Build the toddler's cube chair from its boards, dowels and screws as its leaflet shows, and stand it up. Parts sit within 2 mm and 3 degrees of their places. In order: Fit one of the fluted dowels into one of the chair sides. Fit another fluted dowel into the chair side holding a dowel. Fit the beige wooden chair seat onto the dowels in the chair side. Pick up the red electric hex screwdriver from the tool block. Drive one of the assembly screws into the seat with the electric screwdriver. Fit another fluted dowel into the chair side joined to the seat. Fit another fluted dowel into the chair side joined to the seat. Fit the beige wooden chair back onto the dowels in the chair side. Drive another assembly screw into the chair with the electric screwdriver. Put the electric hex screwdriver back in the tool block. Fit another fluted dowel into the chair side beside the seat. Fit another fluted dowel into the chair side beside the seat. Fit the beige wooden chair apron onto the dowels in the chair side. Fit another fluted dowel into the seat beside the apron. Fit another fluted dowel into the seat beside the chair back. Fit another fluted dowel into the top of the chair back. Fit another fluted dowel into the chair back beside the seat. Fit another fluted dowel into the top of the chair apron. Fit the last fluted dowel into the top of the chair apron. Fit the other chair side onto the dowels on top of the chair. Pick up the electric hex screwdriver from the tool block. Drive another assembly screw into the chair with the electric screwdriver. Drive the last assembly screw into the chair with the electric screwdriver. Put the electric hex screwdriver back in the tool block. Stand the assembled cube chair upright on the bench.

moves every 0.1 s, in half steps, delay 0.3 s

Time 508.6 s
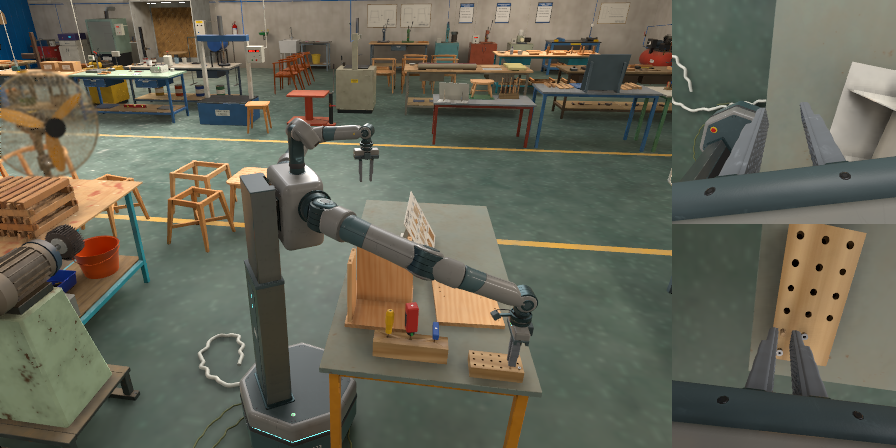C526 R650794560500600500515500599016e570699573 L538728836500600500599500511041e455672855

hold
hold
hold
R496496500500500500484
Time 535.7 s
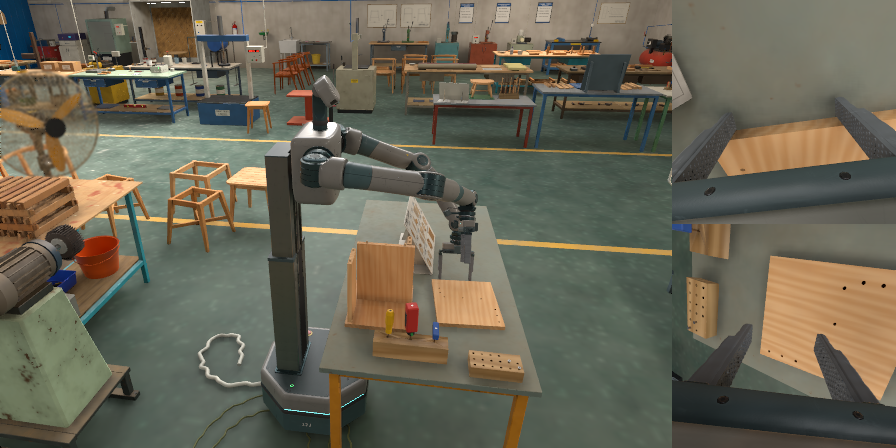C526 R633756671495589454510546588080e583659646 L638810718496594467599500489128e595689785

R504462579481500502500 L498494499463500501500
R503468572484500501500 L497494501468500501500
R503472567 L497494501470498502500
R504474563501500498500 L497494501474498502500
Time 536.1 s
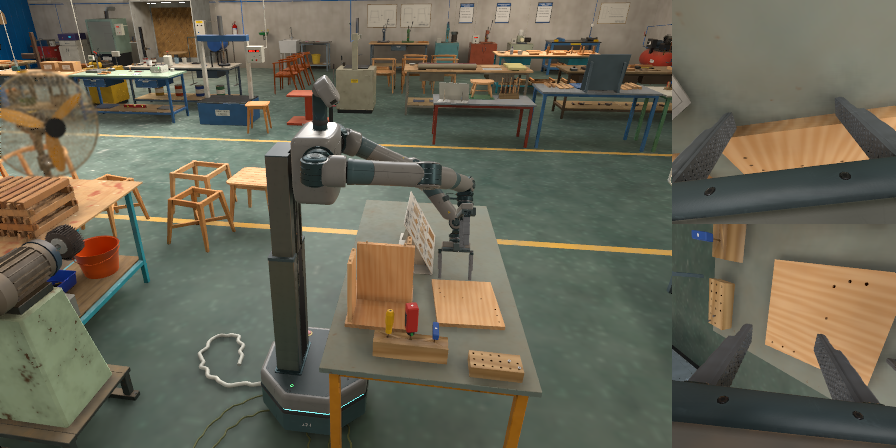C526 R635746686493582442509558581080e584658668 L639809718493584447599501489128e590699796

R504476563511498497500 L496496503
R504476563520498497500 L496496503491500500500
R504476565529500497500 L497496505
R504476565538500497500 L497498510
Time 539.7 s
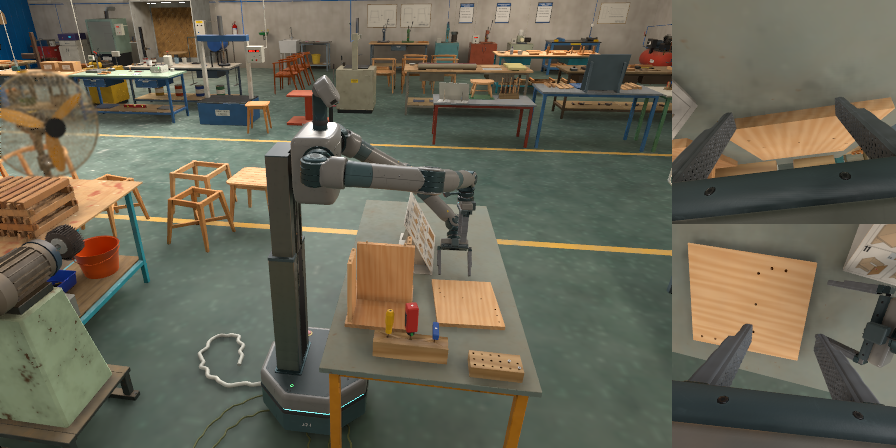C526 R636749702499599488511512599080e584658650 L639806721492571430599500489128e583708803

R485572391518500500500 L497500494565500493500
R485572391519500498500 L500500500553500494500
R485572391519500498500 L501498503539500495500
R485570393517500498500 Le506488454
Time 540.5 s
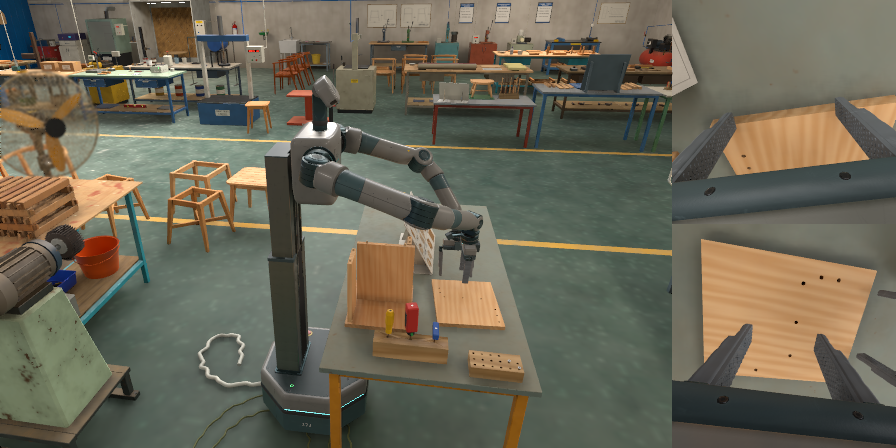C526 R632774665501600509511490599080e570672612 L638804716497596472599500489128e598682784

R487572399515500497500
R487574421513500498500
R491574448
R494564477
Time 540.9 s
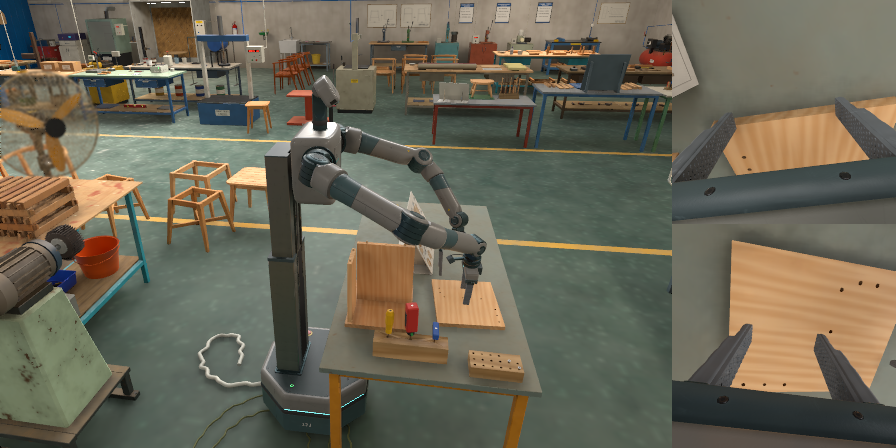C526 R630787647502598520511480597080e560681602 L638804717497596472599500489128e598682783

R498548495
R497526501
R499510502
hold
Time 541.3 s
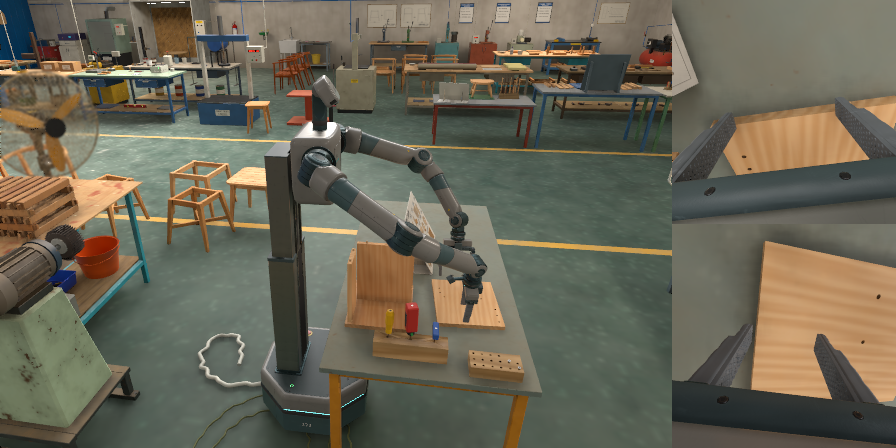C526 R629799638502597525511475596080e556690600 L638804716497596472599500489128e598682783

hold
hold
hold
hold
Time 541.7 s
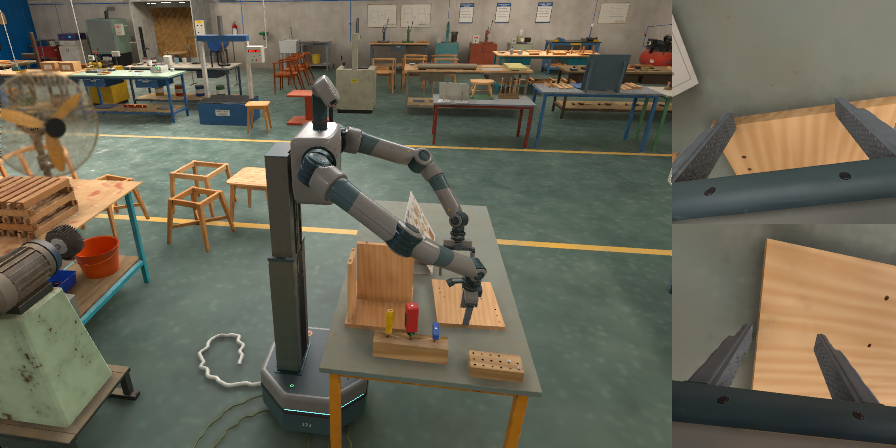C526 R629802638503597524511476596080e556693602 L638804716497596472599500489128e598682783

hold
R498496504 L498498504
R499496506
hold
R498496504
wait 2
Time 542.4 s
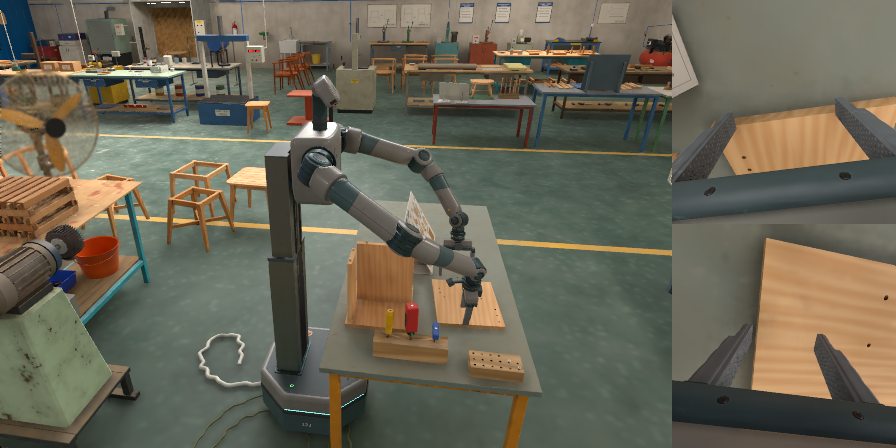C526 R629802638503597524511476596080e556693602 L638804717497596472599500489128e598682784

R497504501
R498510499
R497520501 L497504501
R497524501 L497510501503502499500
R497524501 L497520501
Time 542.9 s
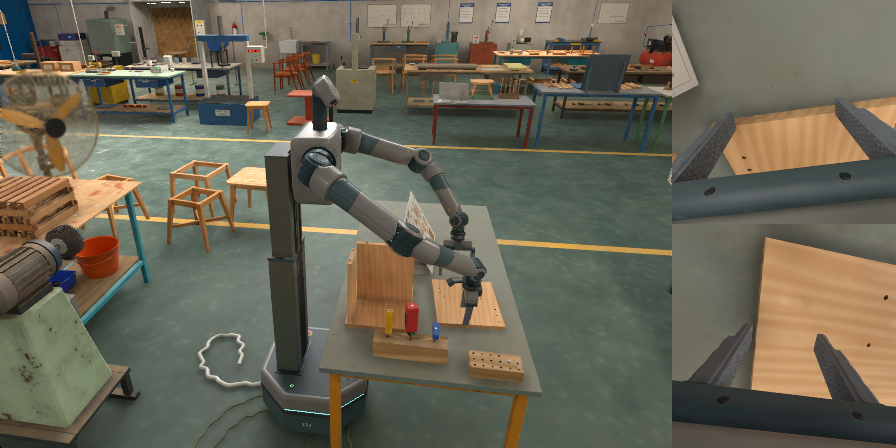C526 R629802638503597524511476596080e556693602 L638804717497596472599500489128e598682784

R499520502 L497524501
R499512506 L497522501
R500504513 L497518501
R499498520 L497510494
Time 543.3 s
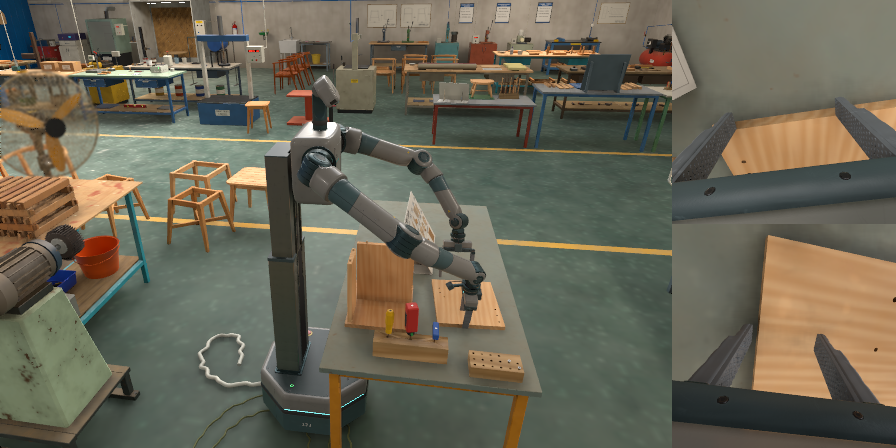C526 R629806638502597524511476596080e556696605 L638807717497596473599500488128e597684782

R499496524 L497504485
R499496524 L496500478
R501496525 L494498477
R501496525 L493498478
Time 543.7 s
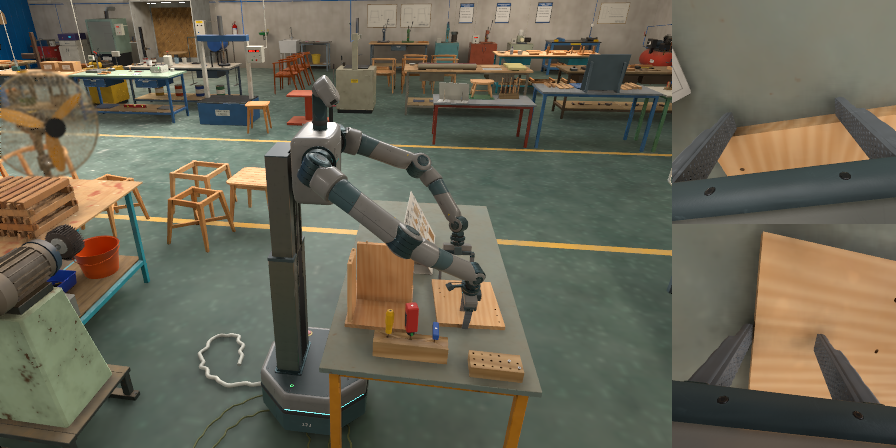C526 R630808640503597524511476596080e557697606 L638810716497596473599500488128e596687781

hold
R501492525 L493494478
R501486525503498499500
R501474525498498499500
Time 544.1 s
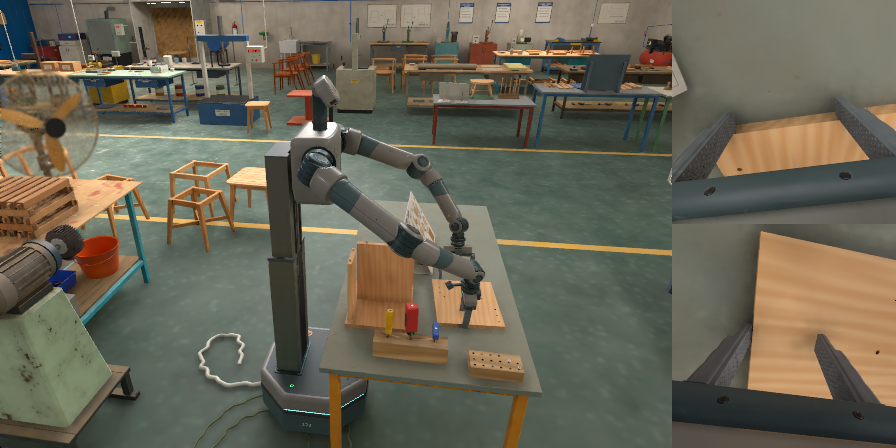C526 R630808640502598522511478597081e557697607 L638810715497597475599500489128e596688778

R501462528496498500500
R500448530491500500500 L492492480493500501500
R501438532487500500500
R501428537482498500500 L491494482
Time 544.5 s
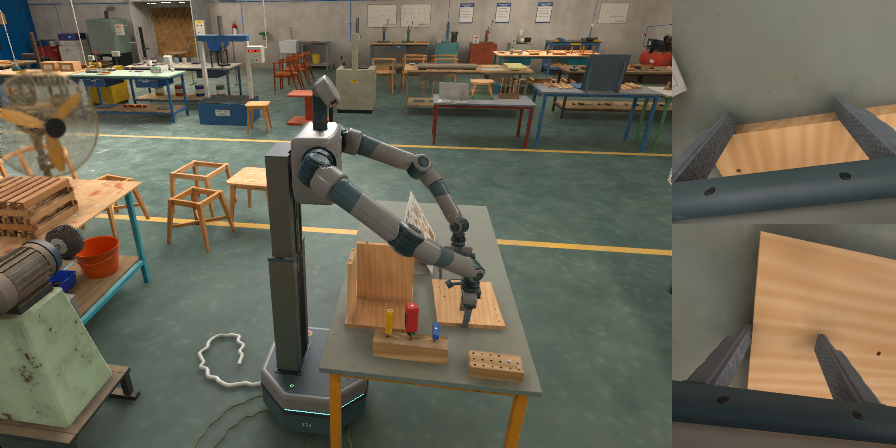C526 R630807641502598518511481598082e558696607 L638811715497597476599500489128e596687777

R502422539478498502500e538438522 L493494483
R502420544478498502500
R503422547480498503500 L495492484
R502436544486498502500
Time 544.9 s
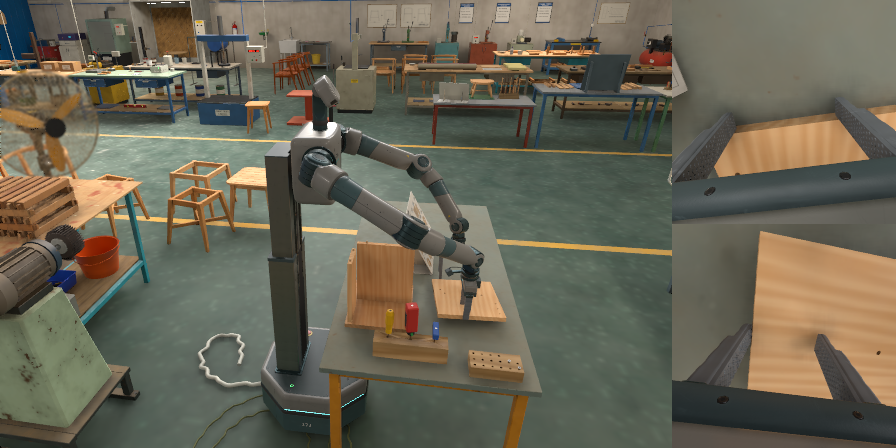C526 R630798642501600506512494599082e561688606 L638811715497597476599500489128e596688778

R502454539490498502500 L493490483
R500472534
hold
hold
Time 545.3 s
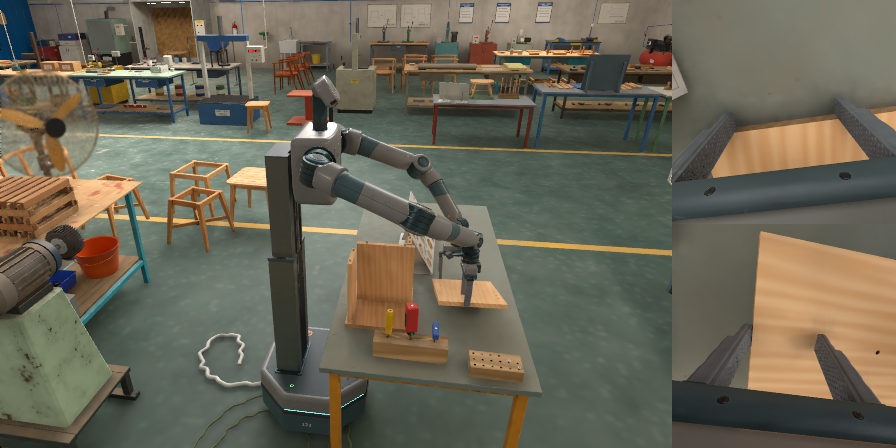C526 R630786645499600491512509599082e567677610 L638811716497597476599500489128e596688778

hold
R500484531503500499500 L493490483
R500468538496500500500
R502448548486498502500 L494490486
R503432560478498502500 L493490487
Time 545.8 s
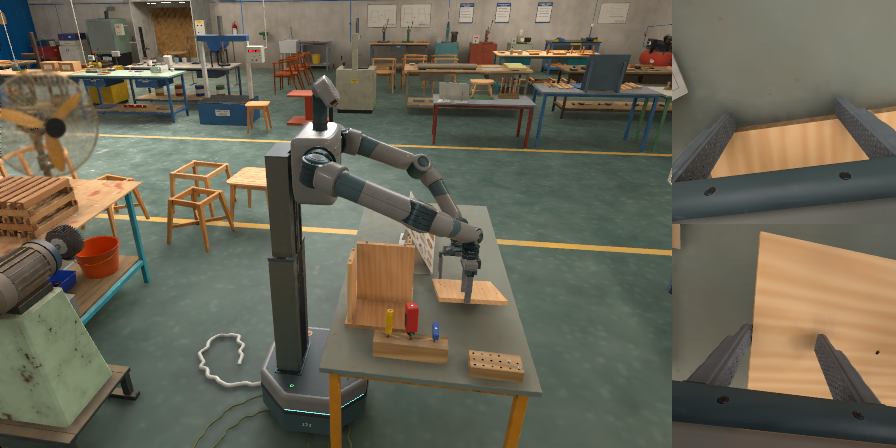C526 R630784646499599488511512599082e569675612 L638811716497597476599500489128e596688778

R504422570474498502500 L495490488
R506418580471498503500 L494490490
R506416589470498502500 L496490491
R506416598471500503500 L496490491491500500500
